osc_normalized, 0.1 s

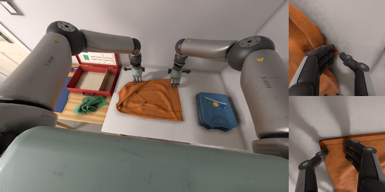R 644 -152 22, -3 -2 -100, -99 -13 4, 44, tips 0 -31 145, 23 30 147, 0 30 147, -23 30 147. L 646 119 27, 14 -2 -99, 99 1 14, 13, tips 0 16 145, 23 -14 146, 0 -15 146, -23 -14 146. Base. Camera 124 8 652, 50 6 -86, 12 -99 0

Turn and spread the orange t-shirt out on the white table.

[-0.004, 0.000, -0.009, 0.000, 0.000, 0.000, 0.31, 0.000, 0.000, 0.000, 0.000, 0.000, 0.000, 0.000, 0.000, 0.000, 0.000, 0.000, 0.000, 0.001, -0.001, -0.003, 0.000, 0.000, 0.000, 0.79, 0.000, 0.000, 0.000, 0.000, 0.000, 0.000, 0.000, 0.000, 0.000, 0.000, 0.000, 0.000, 0.000, 0.000, 0.000]
